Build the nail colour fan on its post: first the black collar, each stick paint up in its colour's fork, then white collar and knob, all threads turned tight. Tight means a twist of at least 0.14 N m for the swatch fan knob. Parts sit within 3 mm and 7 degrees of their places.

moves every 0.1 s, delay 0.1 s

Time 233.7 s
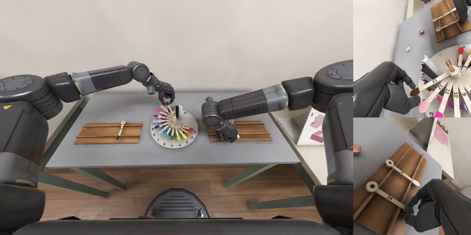C551 R559630324500600500600500502003t515533624i516559625m507543573r490540565l479539559e597543305 L490611365500600500409500459007t515468625i516436625m506456566r491460559l480462555e410552306 E500549

Ri501490497m500500497r500500497
Rt501511497m500500497r500500497l501501498
Rm500500497l500500498
Rt501510497i502489496m500500497r500500497l500500498
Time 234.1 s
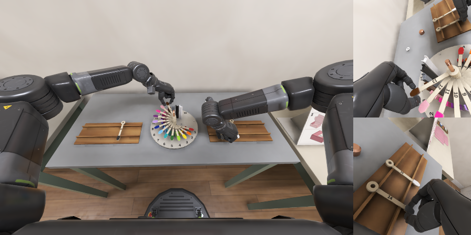C551 R559630324500600500600500502002t515534624i516560625m507544570r491540562l479540555e597543305 L490611365500600500409500459006t515468625i516437625m506456566r491460559l480462555e409552306 E500549

Rm500500497l500500498
Rr499500498l501499500
hold
Lt500502500m500500502r500500501l500500501
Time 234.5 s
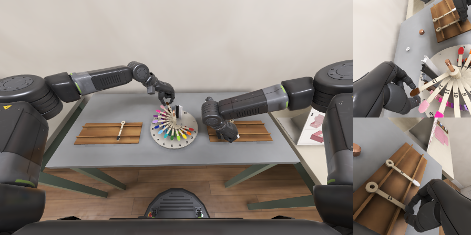C551 R559630324500600500600500502003t515534624i516559625m507544567r491540559l479539554e597543305 L490611365500600500409500459006t515468625i516437625m506456566r491460559l480462555e409552306 E500549

Rt501511497l501499501 Lm500501504r500500503l500499503
Lt500502500r500500503l500500503
Li499500500m500501504l500500503
Lt500501500m500501503r500500502
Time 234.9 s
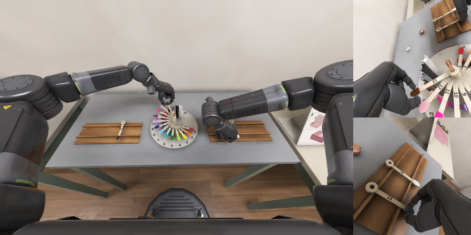C551 R559630324500600500600500502003t515534624i516559625m507544566r490540559l480538555e597543305 L490611365500600500409500459008t515469625i516437625m506457570r491460561l479462557e409552306 E500549

Lm500500502
Lm500500502r499500502l500499501
Lm500499502r499500502
hold
Lr500500502
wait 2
R500489499 L500495499
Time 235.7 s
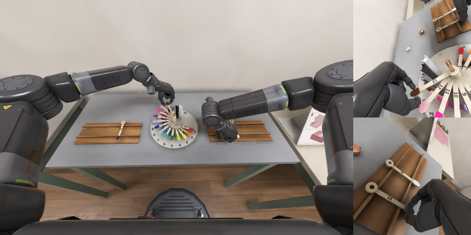C551 R559630324500600500600500502003t515534624i516559625m507544566r490540559l480538555e597543305 L490611365500600500409500459009t515470625i515436625m506457574r490460566l479461559e409552306 E500549

R500477500500498500500 L500490498
R498461501500488500500 L500481498
R495452502500476500500 L497478497500498500500
R491452504501465500500e509466484 L484483489500488500500
